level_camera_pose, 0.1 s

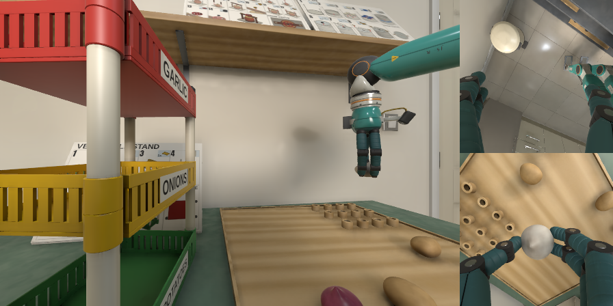R 331 40 423, 2 100 1, -53 1 -85, 33, tips 0 -26 145, 12 25 146, -12 22 145. L -496 -27 -295, 0 100 0, 81 0 59, 126, tips 0 75 145, 12 -74 147, -12 -74 147. Base. Head -36 0. Camera 1089, 0 0 100, 100 0 0
R583510356502600501447501415033t500500500i500500500m500500500 L376493176500600500581500559126t500500500i500500500m500500500 B500500500 E500500

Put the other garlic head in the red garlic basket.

R571500352501600500447500415018t500527489i500477492m500481493
